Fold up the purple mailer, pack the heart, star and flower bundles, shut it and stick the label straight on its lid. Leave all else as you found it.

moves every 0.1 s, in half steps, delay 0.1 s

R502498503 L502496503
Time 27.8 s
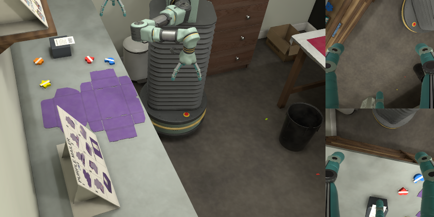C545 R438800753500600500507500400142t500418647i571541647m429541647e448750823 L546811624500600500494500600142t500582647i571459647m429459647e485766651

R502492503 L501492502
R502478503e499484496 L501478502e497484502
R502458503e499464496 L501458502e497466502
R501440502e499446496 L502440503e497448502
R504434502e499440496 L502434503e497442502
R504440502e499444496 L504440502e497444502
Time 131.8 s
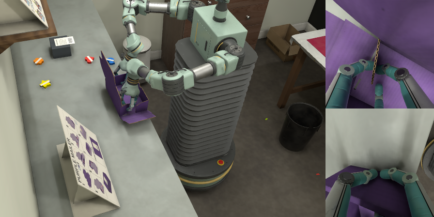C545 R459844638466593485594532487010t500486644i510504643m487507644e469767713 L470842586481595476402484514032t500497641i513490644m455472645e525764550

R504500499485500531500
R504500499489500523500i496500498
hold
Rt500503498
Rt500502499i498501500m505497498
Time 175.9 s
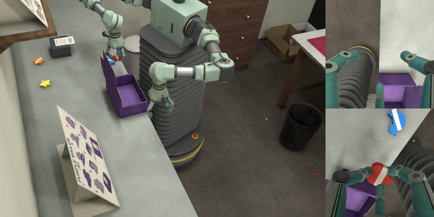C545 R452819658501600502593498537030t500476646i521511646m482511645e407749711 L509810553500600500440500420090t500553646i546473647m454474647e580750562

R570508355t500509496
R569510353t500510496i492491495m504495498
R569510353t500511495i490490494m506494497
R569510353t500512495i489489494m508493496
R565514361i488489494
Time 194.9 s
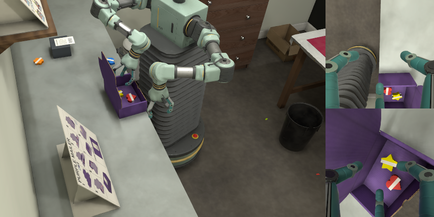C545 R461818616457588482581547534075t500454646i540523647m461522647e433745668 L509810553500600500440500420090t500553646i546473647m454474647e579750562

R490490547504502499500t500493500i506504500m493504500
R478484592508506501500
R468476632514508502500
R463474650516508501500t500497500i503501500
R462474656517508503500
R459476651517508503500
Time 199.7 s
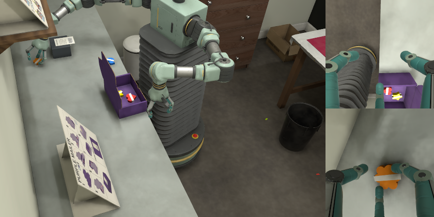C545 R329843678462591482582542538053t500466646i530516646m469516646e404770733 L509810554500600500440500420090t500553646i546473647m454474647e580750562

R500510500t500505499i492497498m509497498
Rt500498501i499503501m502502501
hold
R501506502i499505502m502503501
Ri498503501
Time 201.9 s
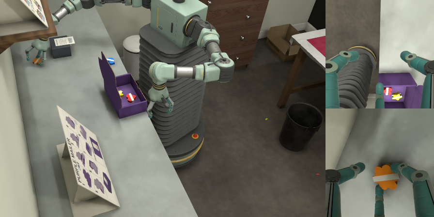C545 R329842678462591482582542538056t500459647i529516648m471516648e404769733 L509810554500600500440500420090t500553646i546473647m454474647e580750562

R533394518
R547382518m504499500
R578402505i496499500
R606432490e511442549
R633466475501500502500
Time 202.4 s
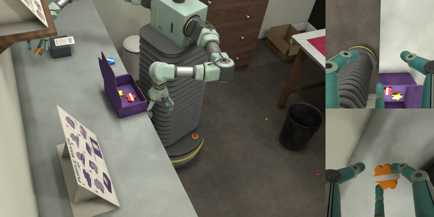C545 R338823680461591482582543538055t500459647i529516649m471516649e405755746 L509810554500600500440500420090t500553646i546473647m454474647e580750562

R646484466
R652492461
R654494460
R654494460502500499500
R654496460503500500500
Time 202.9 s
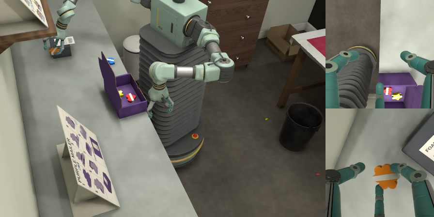C545 R362820674460590483582543538055t500459647i529515649m471516649e406751750 L509810554500600500440500420090t500553646i546473647m454474647e580750562

R652496461
R652496461
R654496460e497476431
R654496460
R653496458501500502500
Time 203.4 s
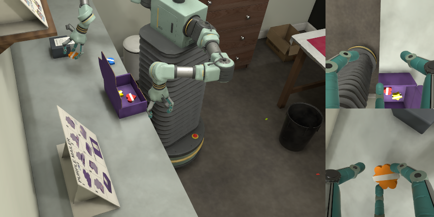C545 R393819665460590484581543538055t500459647i529515649m471516649e405746740 L509810554500600500440500420090t500553646i546473647m454474647e580750562

R651496459
R652496461
R652496461
R652498461502498499500
R652498461e542490346
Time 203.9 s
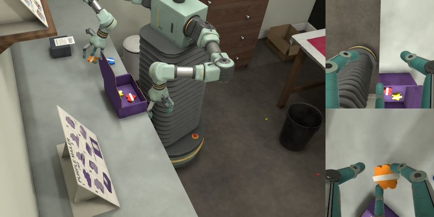C545 R422819657459590484581544539055t500459647i529515649m471516649e407743717 L509810554500600500440500420090t500553646i546473647m454474647e580750562

R652498461503500500500
R648496459
R633498445
R612498423500500500500
R585500396497500500500
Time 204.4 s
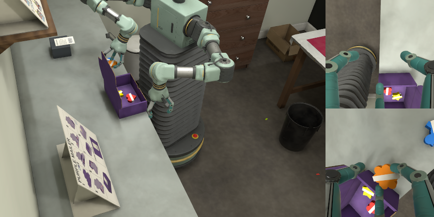C545 R449819647458590485581544539055t500459647i529515649m471516649e419741687 L509810553500600500440500420090t500553646i546473647m454474647e580750562

R563502375496500501500
R549504363
R543504355494498502500
R542504353493498500500
R541502352
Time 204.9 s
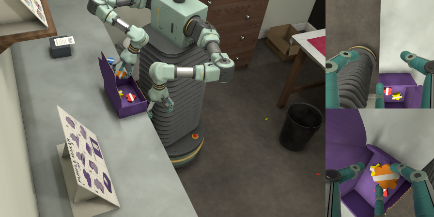C545 R460820623458589484580545538055t500459647i529515649m471516649e433745669 L509810554500600500440500420090t500553646i546473647m454474647e579750562

R539502353493500500500
R535506358
R526530392
R511558433496498501500
R498582467
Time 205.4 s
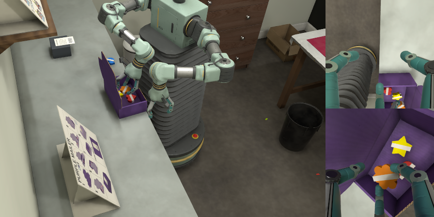C545 R467821598457589482581546537055t500459647i529515649m471516649e445749658 L509810553500600500440500420090t500553646i546473647m454474647e579750562

R493592483
R494582492
R498568497
R498556501
R500548503
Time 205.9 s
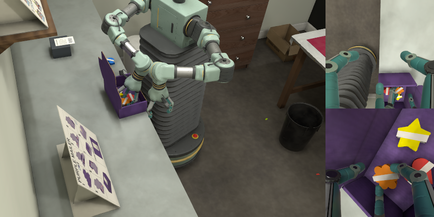C545 R466838593458588480580547537055t500459647i529515649m471516649e448762655 L509810554500600500440500420090t500553646i546473647m454474647e579750562

R500534503
hold
hold
hold
Rm503501500
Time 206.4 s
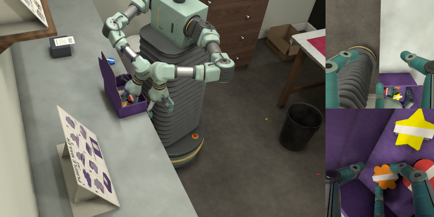C545 R467843593457588480580547537054t500459647i529514649m471515649e448765654 L509810554500600500440500420090t500553646i546473647m454474647e579750562

Ri497501500
Rm502501500
Ri499500500m501500500
Rt500499500i501501500m499501500
Rt500497500i502501500m498501500
Rt500496500i503503500m496503500
Rt500495500i504503500m495503500
Rt500495500i512509499m487509499
Rt500498500i512510498m488510498
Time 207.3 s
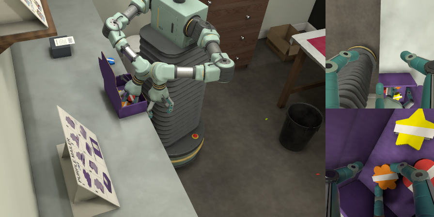C545 R467843593458588480580547537059t500455646i530514648m470514648e448766654 L509810554500600500440500420090t500553646i546473647m454474647e579750562

Rt500502500i511511498m489510498
Rt500504500i508510498m492509498
Ri503506500m496506500
Rt500503499i496500500m504499500
R502498503t500508499i488494499m513494499
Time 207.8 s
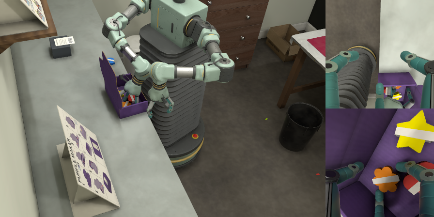C545 R466843593457588480580547537070t500457646i538521645m462521645e448766654 L509810554500600500440500420090t500553646i546473647m454474647e579750562

R504482505t500513497i480490496m520490496
R504458505t500513497i483491496
R507424507t500495501i505504502m494505502
R513400511i507508503m492509502
R517384513i508510503m491510502
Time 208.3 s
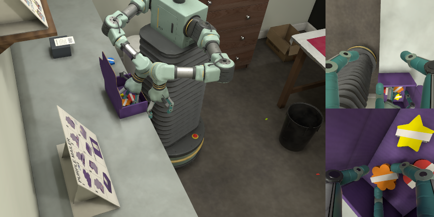C545 R467837593458588480580547537055t500465645i532516646m468516646e448762655 L509810553500600500440500420090t500553646i546473647m454474647e579750562

R518382511t500496501i505504501m495504501
R513410508i501500500m499500500
R507446507i499498499m502498499
hold
R501490504
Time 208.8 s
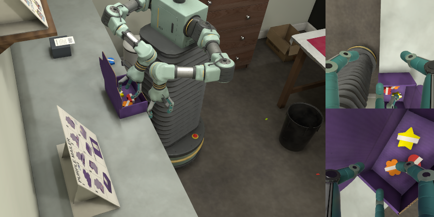C545 R470820594457588480580547537069t500458647i537522647m463522647e448749656 L510810554500600500440500420090t500553646i546473647m454474647e579750562

hold
hold
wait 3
R499498506
hold
hold
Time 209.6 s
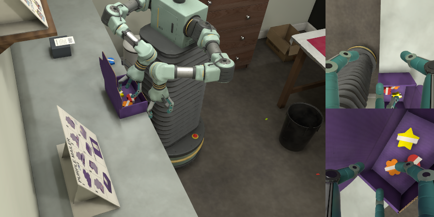C545 R470820595457588480580547537068t500458647i537521647m464521646e448748656 L509810554500600500440500420090t500553646i546473647m454474647e579750562

hold
R500496503
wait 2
B499502498
B497509493
B494520486
B490532478
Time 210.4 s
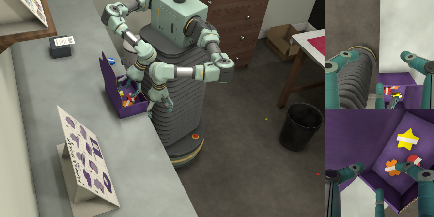C545 R469820595458588480580547537068t500458647i537521647m464521646e449748656 L509810553500600500439500421090t500553646i546473647m454474647e580750561

B487541472
B485548467
B484554463
B483557460
B483558459
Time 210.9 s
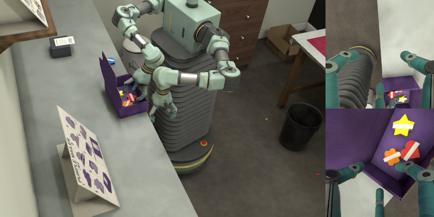C545 R479820590455588485584547528068t500458647i537521647m464521646e464748653 L514810544500600500431500427090t500553646i546473647m454474647e584750545

B484557460
B485553463
B486547467
B488539472
B491530479
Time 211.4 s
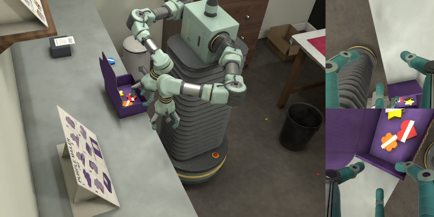C545 R489820581454588492587547516068t500458647i537521647m464521646e484748647 L517810531500600501421500438090t500553646i546473647m454474647e586750521

B494519487
B497509494
hold
hold
hold
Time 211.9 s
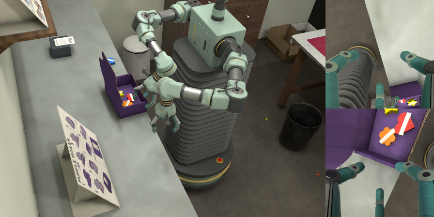C545 R490820580454588493587547513068t500458647i537521647m464521646e487748645 L517810529500600500419500441090t500553646i546473647m454474647e586750517

hold
hold
R482482540503498490500t500508500i493496500m507496500 L480478534500516500500t500494500i493504500m507504500
R458466582505496479500t500512500i490494500m510494500 L455458570500532500500t500490500i490506500m510506500
R438452619506494471500t500512500i489494500m510494500 L431438602500546500500t500489500i490506500m510506500
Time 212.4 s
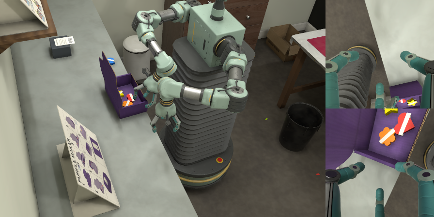C545 R490819581455589494588545514062t500462647i534520647m466520646e484747649 L516809530500600501418500443084t500550646i543475647m457475647e584749517

R433448635505492466500t500501500i498499500m501499500 L423432615500552500500t500488500i490506500m510506500
R434446637507492465500t500509497i488494496m511494497 L423430618500554500500t500488500i489506500m511506500
R437446635507492465500t500503500i497498500m502499500 L427430615500556500500t500488500i489506500m511506500
R438446632507492465500t500504500i497498500m503498500 L429430613500556500500t500495500i496502499m504502499
R438446632507492465500t500503500i495497499m505497499 L426432608501556502500t500491498i488507496m511507496
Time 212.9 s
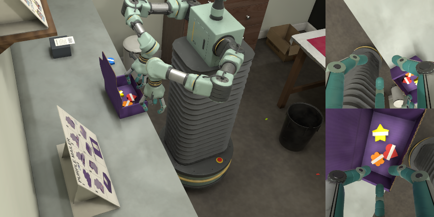C545 R479811604473596495594527519037t500473645i522513645m477513645e472743672 L503798549500600500404501470051t500534646i529483647m471483647e569742523

R436446633509492464500t500515494i481489491m519489492 L413440595504558505500t500497500i497502500m503502500
R434446634507490465500t500503499i496498499m503498499 L398454574509560509500t500493498i491506497m509505497
R434442627507472473500t500496502i506503503m495503503 L380468543514566512500t500483493i480512490m521512490
R434438617506450481500 L369482516521570515500t500498500i497502500m503501500
R436434606505428489500 L361492500525572517500t500493498i491505497m509505497
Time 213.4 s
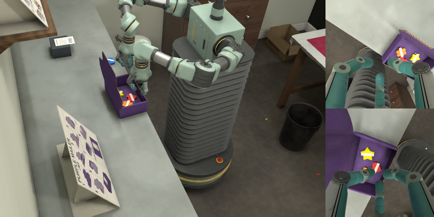C545 R467801628495600499596505526023t500479644i516509644m483509644e467740699 L486788565498600504400498509025t500523644i517491643m483490643e551734534

R438432595502414496500 L364498490526570518500t500510504i513492506m487492506
R433436568497408500500t500499500i501501500 L399498490519552516500t500507503
R425446537492408499500 L439498495511532512500
R413464489483412497500 L476498498
R404478449478416496500 Lm498499501
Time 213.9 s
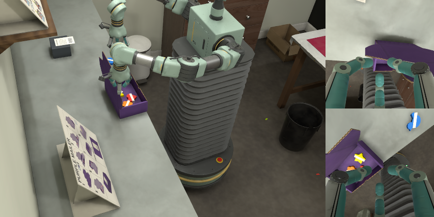C545 R452789644501600497567501574038t500473647i523513647m477513647e469732714 L462787565494598520413485546036t500527646i522487646m478487646e536738545

R398490418472422496500
R399496405472426496500
R421498422475442496500
R452498451
R480498480
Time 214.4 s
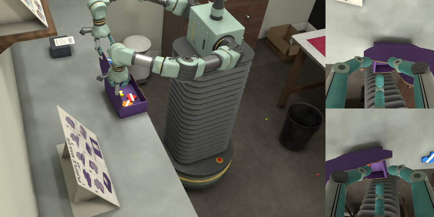C545 R436787631509598485529512595038t500473647i523513647m477513647e468735701 L461788565493598520413484547038t500527647i523487646m477486647e536738545

hold
hold
hold
R503526500500498500500 L503526500
R503554500 L503554500499498498500
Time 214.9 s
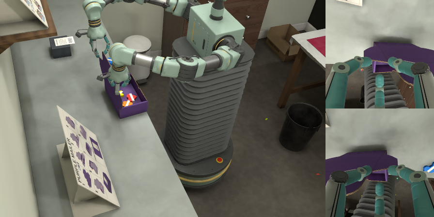C545 R433787629510598481521516596038t500473647i523513647m477513647e468737697 L462787565493598520413484547038t500527647i523487646m477486647e536738545

R504580502 L504580502
R502586503502502499500 L504584502499492498500
R501564504504526495500 L503564500503470493500
R498538504506552491500 L502536496505442489500
R496512505507568490500 L503514493507418485500
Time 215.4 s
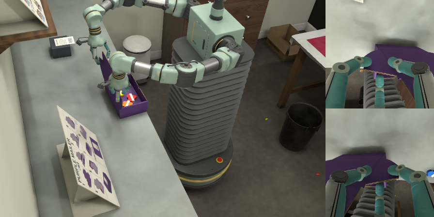C545 R433800628511598482523515596038t500473647i523513647m477513647e466744699 L462800565494598520411485544038t500527647i523486646m477486647e536745543

R499502506507568490500 L505504494505404484500
R500498507506564491500 L513498498505398486500
R503498508506562491500 L522496504501396492500
R511498512503574493500 L529496509500396497500
R521496515502586496500 L533496515499398498500
